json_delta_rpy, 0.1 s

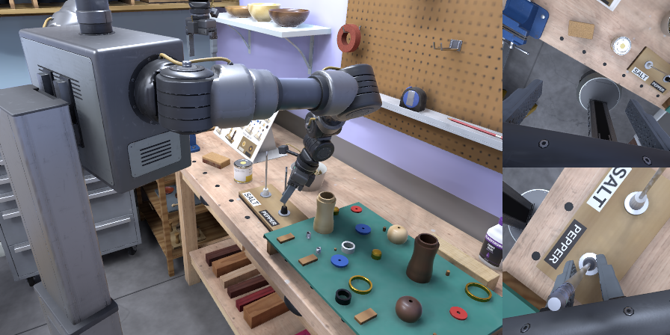R 514 -142 90, -21 37 -90, 87 49 0, 27. L 555 290 468, 0 0 -100, 0 -100 0, 110. Base. Camera -319 -783 725, 65 61 -45, 69 -72 1

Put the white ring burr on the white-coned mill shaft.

{"right": {"position": {"x": -1.9, "y": -9.2, "z": 11.1}, "rotation": {"roll": 0.0, "pitch": 0.0, "yaw": -4.1}, "grip": 0.48}}
